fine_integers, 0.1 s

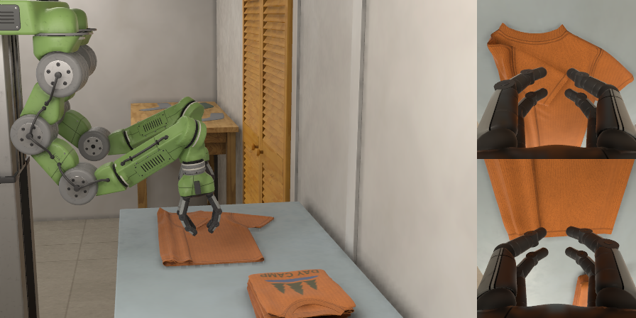R 417 -232 874, 12 0 -99, 99 0 12, 28, tips 18 -22 147, 18 22 146, -18 22 147, -18 -22 146. L 443 147 876, 9 0 -100, 100 0 9, 29, tips 18 22 147, 18 -22 147, -18 -22 147, -18 22 146. Base. Camera 249 -1952 1425, 15 97 -21, 99 -15 0
41708,-23208,87422,21619,21590,1221,2779,1813,-2169,14656,1842,2210,14644,-1842,2169,14663,-1842,-2169,14643,44320,14675,87561,21741,21739,1043,2864,1804,2223,14688,1842,-2241,14680,-1842,-2183,14651,-1842,2174,14648,0,0,0

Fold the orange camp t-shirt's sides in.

43953,-23160,87478,21711,21694,1058,2771,1813,-2163,14661,1842,2231,14641,-1842,2150,14668,-1842,-2150,14648,47415,13896,87465,21771,21767,903,2866,1803,2230,14687,1842,-2250,14675,-1842,-2227,14655,-1842,2243,14644,1,0,0
